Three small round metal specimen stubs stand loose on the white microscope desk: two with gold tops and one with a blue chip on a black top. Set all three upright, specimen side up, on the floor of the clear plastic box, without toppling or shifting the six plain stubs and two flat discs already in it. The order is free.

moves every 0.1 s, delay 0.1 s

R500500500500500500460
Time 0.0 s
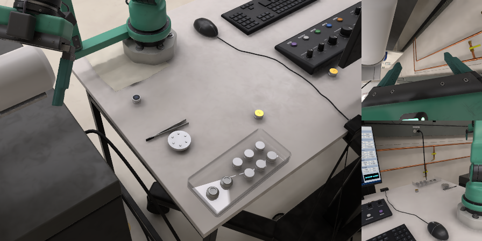C550 R437606350480567429598510482110

R506504504501499500460
R515510509502497500460
R526518516503496499460
R534524521504494499465
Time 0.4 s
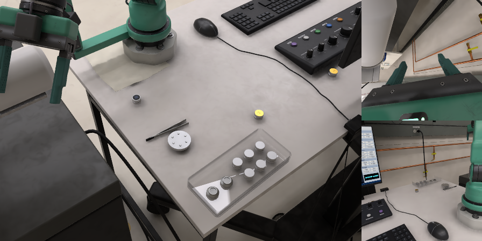C550 R441609353482569430598510484070

R542528525504493499500
R547531527505491499500
R550533529505490499500
R551534530506489499500
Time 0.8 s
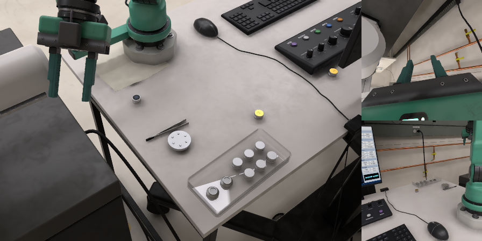C550 R456620362490572432599509495046

R552535531506489499500
R552535530506488500500
R552535531506488500500
R552534530506487500500
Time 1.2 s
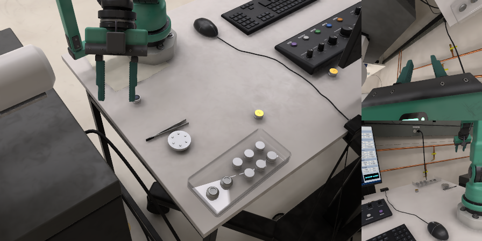C550 R474632373499577436599509509046

R553534531506487500500
R553534531506486500500
R553534532506485501500
R553534531505485501500
